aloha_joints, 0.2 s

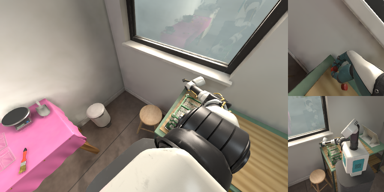R joints -6 58 48 41 -33 42, 246 -793 56, -1 -1 -100, 46 -89 0, 12, tips 15 34 124, 24 60 126, 6 61 125, -10 42 57, -22 42 51. Torso joints 458. Base. Head -40 52. Camera 46 -56 754, 48 -40 -78, -64 -77 0
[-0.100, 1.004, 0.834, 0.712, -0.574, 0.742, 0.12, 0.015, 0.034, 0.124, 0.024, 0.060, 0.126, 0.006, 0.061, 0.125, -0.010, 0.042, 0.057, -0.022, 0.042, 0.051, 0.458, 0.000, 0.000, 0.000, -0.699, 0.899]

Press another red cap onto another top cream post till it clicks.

[0.014, 0.969, 0.886, 0.603, -0.695, 0.762, 0.00, 0.017, 0.056, 0.116, 0.022, 0.046, 0.121, 0.005, 0.050, 0.120, -0.011, 0.042, 0.057, -0.021, 0.041, 0.051, 0.458, 0.000, 0.000, 0.000, -0.698, 0.899]
